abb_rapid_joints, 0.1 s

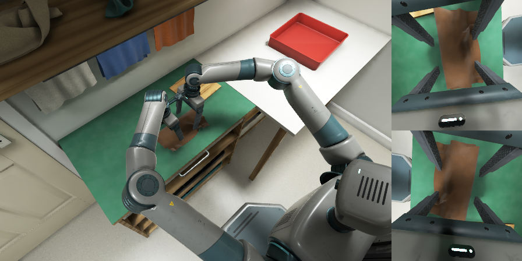R joints 111 11 -110 67 122 -76 -41, 714 -5 38, 0 19 -98, 100 0 0, 112. L joints 112 20 -112 72 121 -76 -44, 714 83 37, 0 -19 -98, -100 0 0, 112. Torso joints 457. Base. Camera 245 365 903, 39 -35 -85, -67 -74 0
T_ROB_R: MoveAbsJ [110.9,11.4,-109.9,66.8,121.7,-76.2,-40.8], vmax, fine, tool0;
T_ROB_R: g_MoveTo 112.3;
T_ROB_L: MoveAbsJ [112.2,19.9,-111.7,72.2,121.3,-76.0,-44.1], vmax, fine, tool0;
T_ROB_L: g_MoveTo 112.1;
Set_torso [456.8];
Set_base [0.0,0.0,0.0];

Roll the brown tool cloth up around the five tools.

T_ROB_R: MoveAbsJ [110.1,11.8,-110.4,67.9,121.1,-74.8,-40.4], vmax, fine, tool0;
T_ROB_L: MoveAbsJ [111.0,20.1,-111.9,73.0,120.4,-74.8,-43.7], vmax, fine, tool0;
Set_base [0.2,0.0,0.0];
